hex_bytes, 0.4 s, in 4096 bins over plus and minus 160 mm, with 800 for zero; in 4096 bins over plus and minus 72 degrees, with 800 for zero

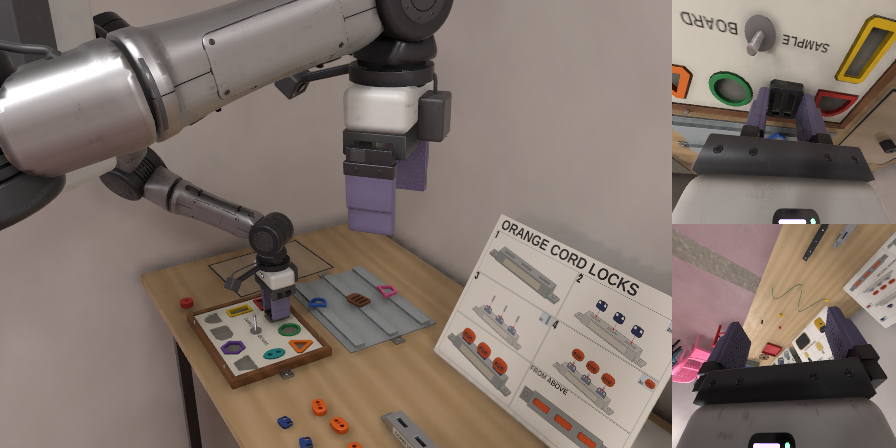R 43 219 549, 0 100 0, 36 0 93, 94. L -145 740 1222, 0 100 0, -48 0 87, 35. Base. Camera 778, -1 41 91, 100 2 0

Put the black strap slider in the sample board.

800800800800800800000801802861800800800A9F800800800
